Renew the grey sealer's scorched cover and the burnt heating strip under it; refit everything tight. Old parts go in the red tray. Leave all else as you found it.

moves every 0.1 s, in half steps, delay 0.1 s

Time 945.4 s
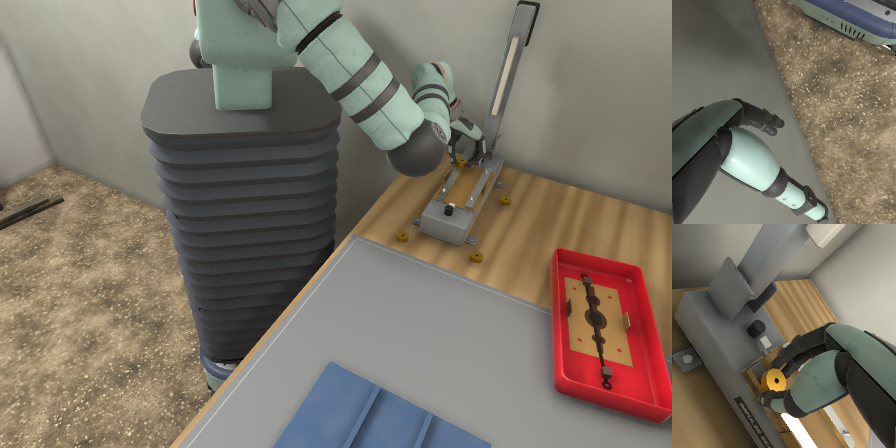C539 R576630470501600500599499486024t512521605i520558605m506558605e535583400 L419715564428567518431429487081t513510603i518411604m503411605e421599540

R497496499501400502500e531422435
R497496499501400502500i500501500
R497496499501400504500
R497496499501400504500
R500496500503414501500
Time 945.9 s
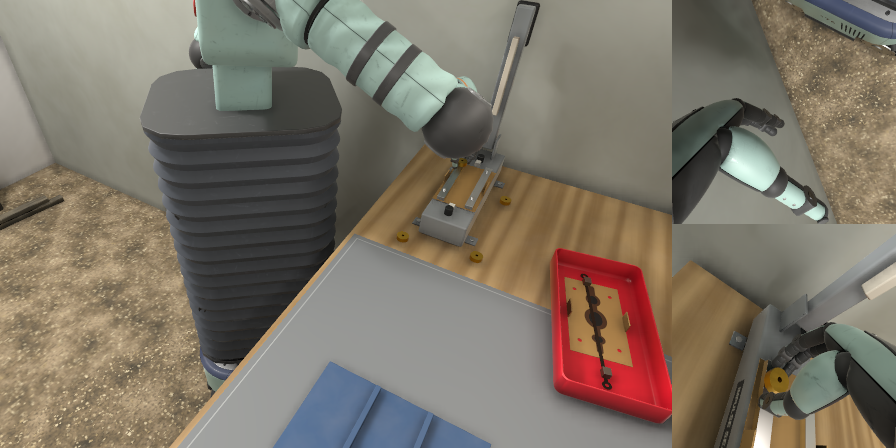C539 R576630470500600499570501571027t512519605i520559605m506559605e543563385 L419715564428567518431429487081t513510603i518411604m503411605e420599539

R502494499503432501500
R504492499502460499500e530440526
R504492499502486499500m500501500
hold
R499496498
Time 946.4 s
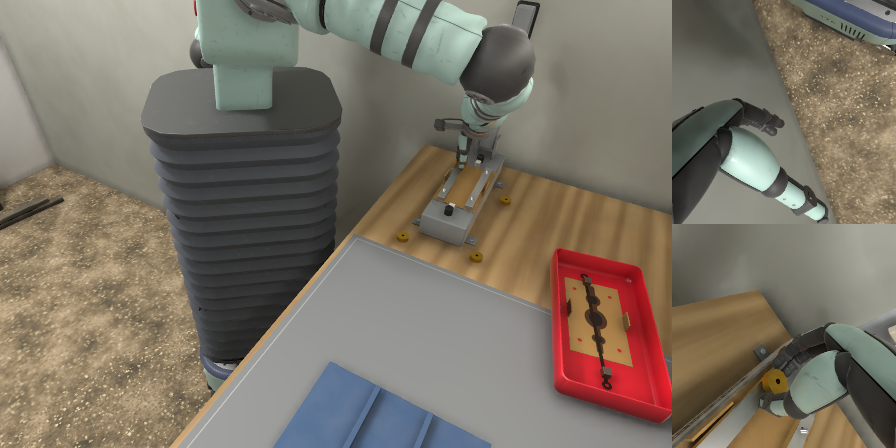C539 R576630470500600500527500596027t512519605i520560605m506559605e551547389 L419715564428567518431429487081t513510603i518411604m503411605e421599540

hold
Rt501503500i500499500m500498500
Rt501506500i500496500m500495500
R498498501500502500500
R498498501500506500500t500504500i500496500m500495500
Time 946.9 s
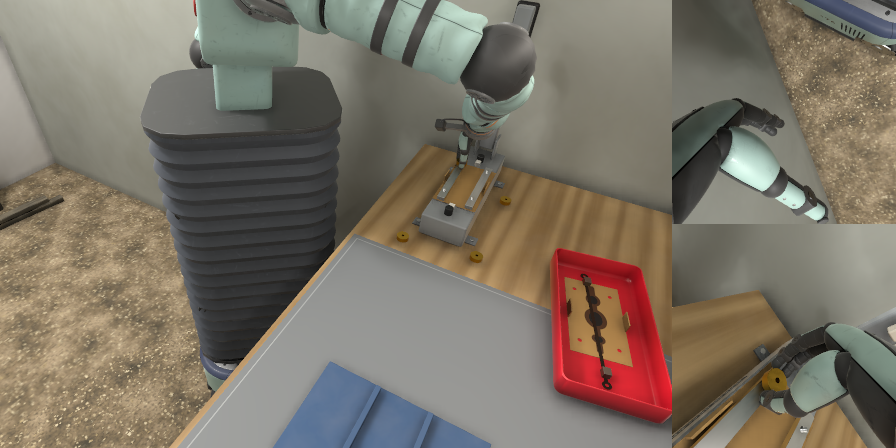C539 R576630470500600500527500596022t513522605i520558605m506557605e551546390 L419715564428567518431429487081t513510603i518411604m503411605e421599539

R497496499500510500500t500506498i499498499m500498499
R497498499500516500500t503526490i498489497m499489495
R498498501500524500500t506539478i497481493m499481490
R498496501500536500500t506537480
R500496500500548500500t504530485i498486495m498483492
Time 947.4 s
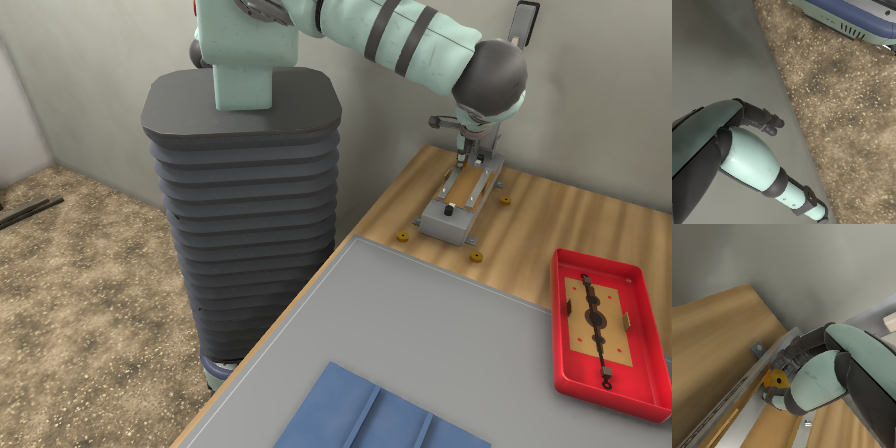C539 R576630470499600499542501591016t513526604i520554605m507556605e549550387 L419715564428567518431429487081t513510603i518411604m503411605e421599540

R500498500499566498500t503523491i498491497m497487495
R502498499499584498500t505521492i498492498m497488496
R501496497501582497500t506520493i498493498
R500496500501566497500t507518494m499490497
R500498500500540500500t507515495i498493498m499491497
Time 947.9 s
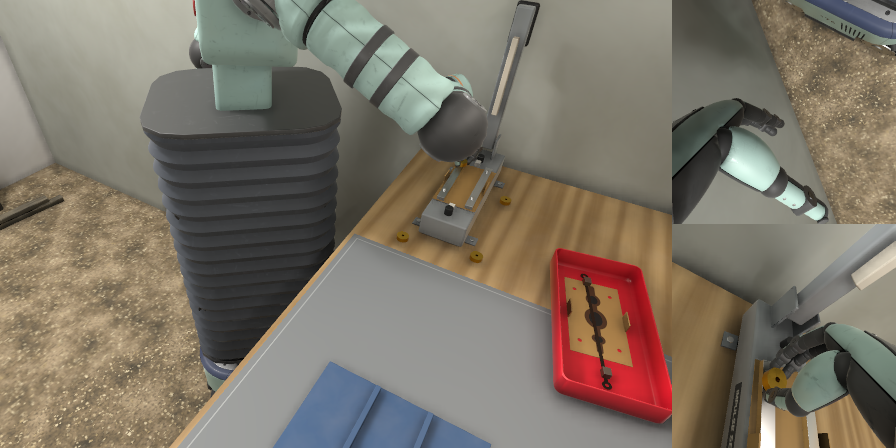C539 R576630470500600500589500547016t510526604i521555605m506556605e541567387 L419715564428567518431429487081t513510603i518411604m503411605e421599540

R500498500500516500500t507512496i498495498m499493497
Rt507511497i498496499
Rt507512496
R499496498500502500500t507518494i498492498m500491496
R499496498500524500500t508524491i498489496m500488495
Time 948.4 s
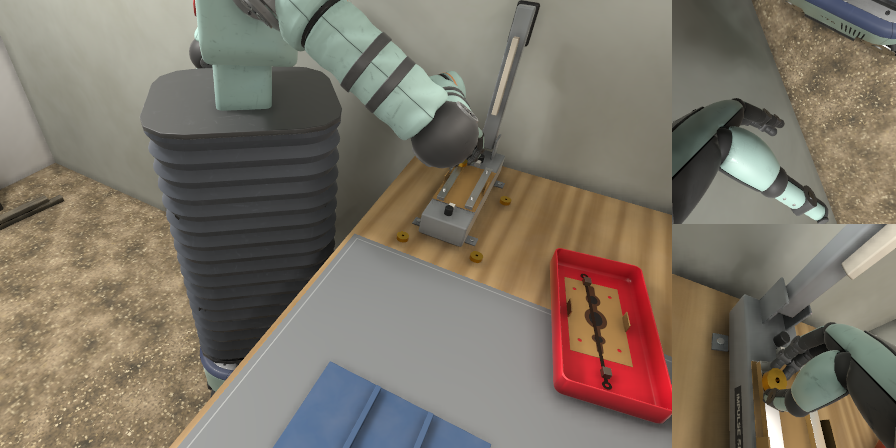C539 R576630470500600500594500535017t511525604i520555605m505555605e540571389 L419715564428567518431429487081t513510603i518411604m503411605e421599540

R499498498500550500500t508526490i498487496m500487495e492530532
R498496501500542500500
Rt508524490m499491496
R499496503500504500500t509521492i497489496m499492496
Rt509517494i498492497m499494497
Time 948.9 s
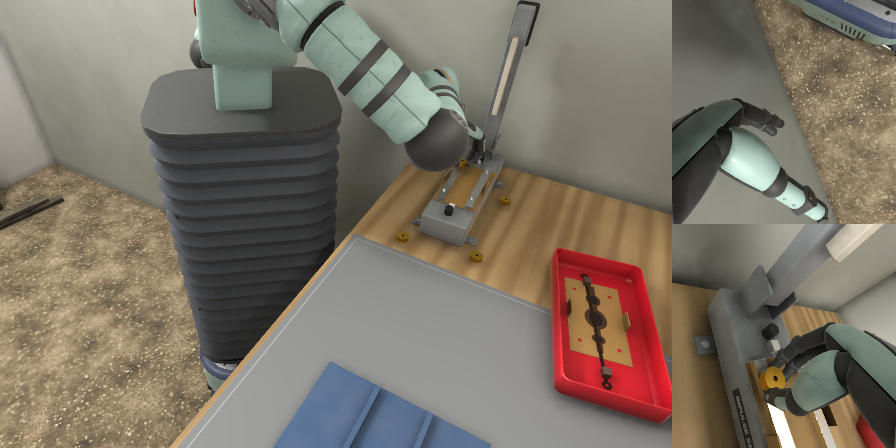C539 R576630469500600500599500511015t510526604i521555605m505553605e538576394 L419715564428567518431429487081t513510603i518411604m503411605e421599540

Rt508513496i498494498m500495498
Rt503505499i499497500m500498500
Rt499500500i501500500m501500500
R499498503t500499500i500501500m500501500
Rt501499500i500501500m500501500
Rt501498500i500502500m500502500
Rt502496500i500504500m500504500
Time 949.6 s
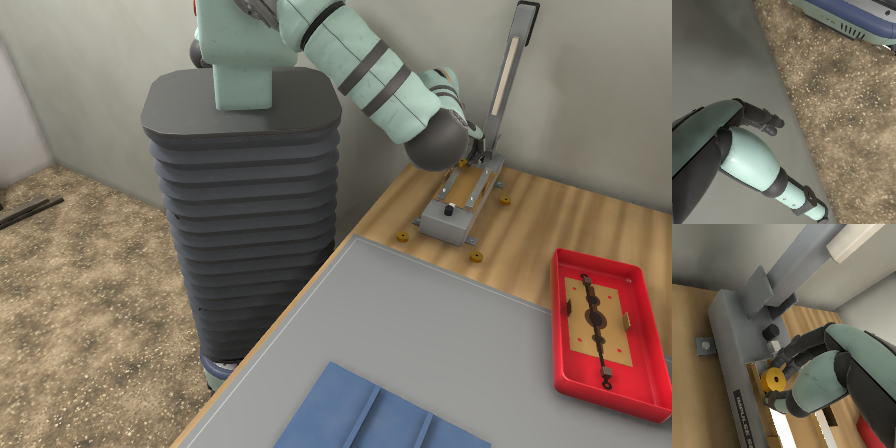C539 R576630470500600500599500510020t509524604i521557605m505555605e538576394 L419715564428567518431429487081t513510603i518411604m503411605e421599540

Rt503493500i500505500m500507500
Rt503495500i499503500
Ri499501500m500502500
R499496498
R499482498500492500500t501500500
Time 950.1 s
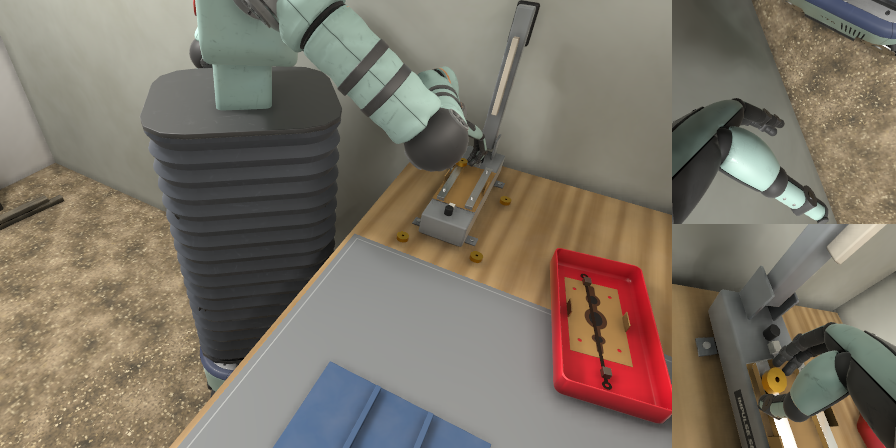C539 R576630470500600500599500510031t512518604i520561605m505562605e538576394 L419715564428567518431429487081t513510603i518411604m503411605e421599540

R501464497500482500500
R518462490500466500500
R540472476500452500500
R561490463501442502500
R575506454501434502500
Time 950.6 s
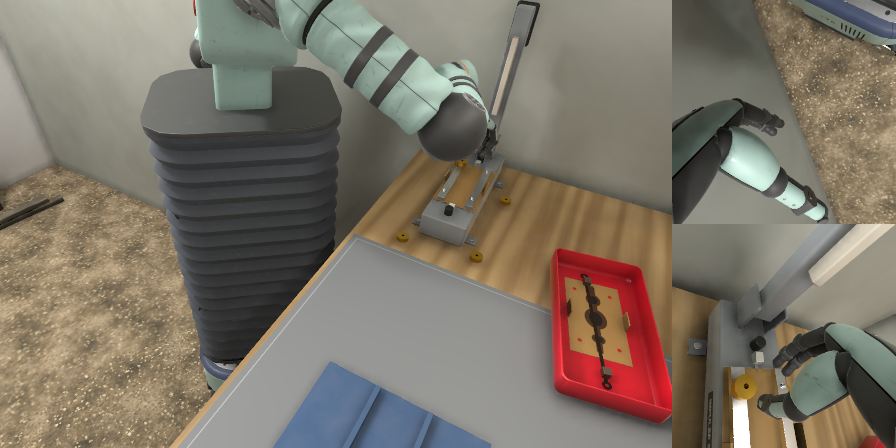C539 R582624466500600500592500539031t513517604i520561605m505561605e541568387 L419715564428567518431429487081t513510603i518411604m503411605e421599540

R579516453500434500500
R574522456502438499500
R555534469502450499500
R532548483501462497500
R513550494501474497500
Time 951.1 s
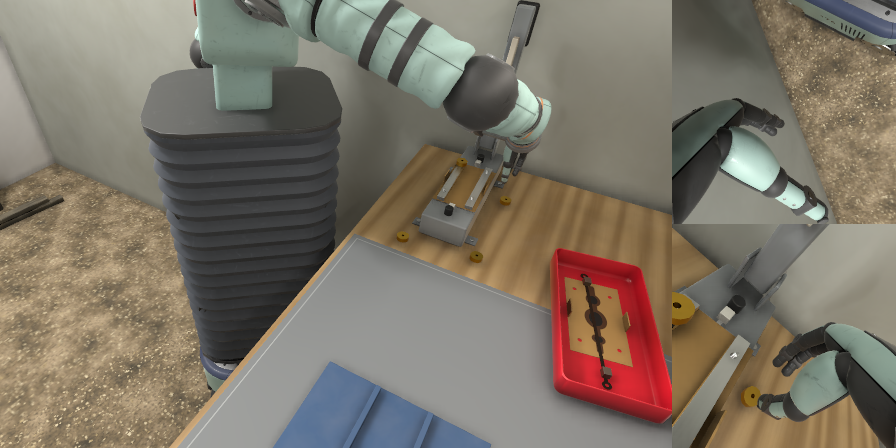C539 R600631456499600500558501581031t513517604i520561605m505561605e546554385 L419715564428567518431429487081t513510603i518411604m503411605e421599540

R501540497501482497500
R497522499
R497508499
hold
hold
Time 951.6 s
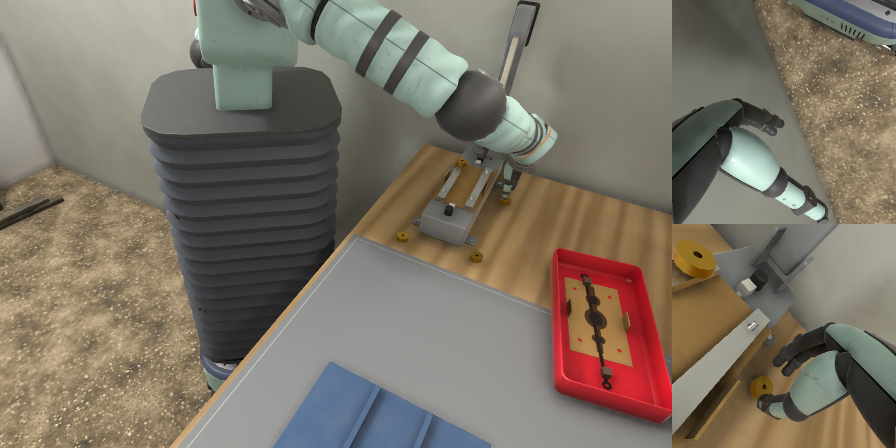C539 R601639455500600500549500587031t513517604i520561605m505561605e546561389 L419715564428567518431429487081t513510603i518411604m503411605e421599540

R500512500498498501500
R501526497
R499530498
R497524499
R498512501
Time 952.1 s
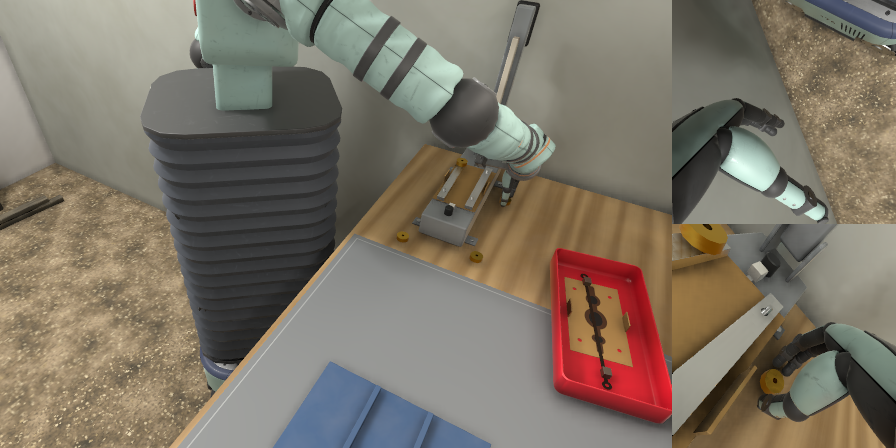C539 R601646455500600500548500588031t513517604i520561605m505561605e545565392 L419715564428567518431429487081t513510603i518411604m503411605e421599540

hold
hold
hold
Rt500504500i500495500m500496500
hold
Rt500504500i500495500m500495500
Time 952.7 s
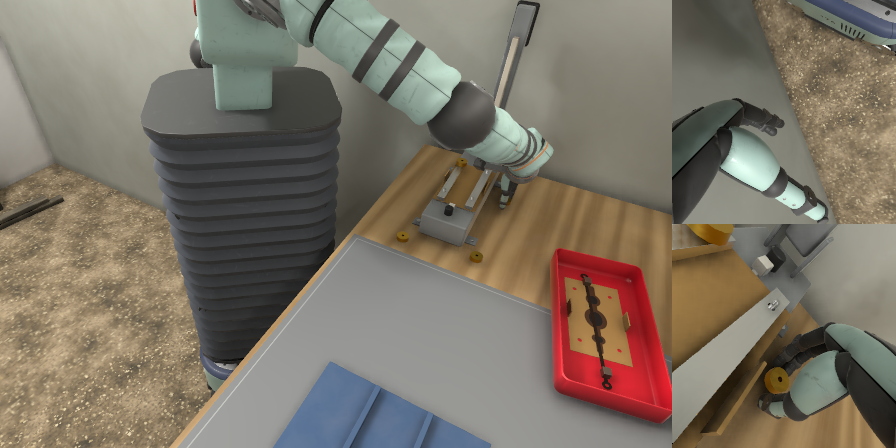C539 R601646455500600500548500587027t513519604i520559605m505559605e545566393 L419715564428567518431429487081t513510603i518411604m503411605e421599540

Rt500504500i500495500m500495500
hold
Rt500499500i500499500m501500500
Rt500507499i499497499m500498499
Rt501514496i499494498m500494497
